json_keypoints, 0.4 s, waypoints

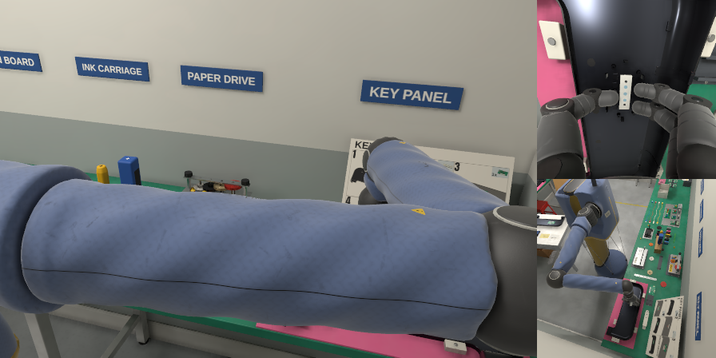R 614 -658 18, 10 1 -99, 99 9 10, 21, tips 0 -23 159, 15 20 160, -15 20 160. Base. Camera -143 -681 680, 84 29 -45, 33 -94 2
{"arm": {"points": [601.5, -659.2, 137.7, 593.3, -660.2, 16.2, 633.9, -656.5, 20.4], "thumb": [0.0, -23.3, 159.0], "index": [15.2, 20.2, 159.7], "middle": [-15.2, 20.1, 160.2]}, "base": [0.0, 0.0, 0.000]}

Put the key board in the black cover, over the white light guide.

{"arm": {"points": [598.2, -637.7, 196.3, 590.8, -662.5, 74.2, 652.0, -632.4, 83.8], "thumb": [0.0, -36.6, 160.1], "index": [15.2, 34.7, 160.7], "middle": [-15.2, 35.0, 161.2]}}
